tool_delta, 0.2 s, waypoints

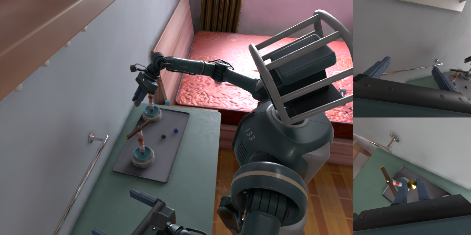R -183 691 865, -52 80 -29, -49 0 87, 23. L -134 532 263, -86 14 49, 51 16 85, 110. Base. Camera 1769, 0 68 74, 100 0 0

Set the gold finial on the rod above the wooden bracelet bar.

R498414512500500503477 L500500500 B500500500
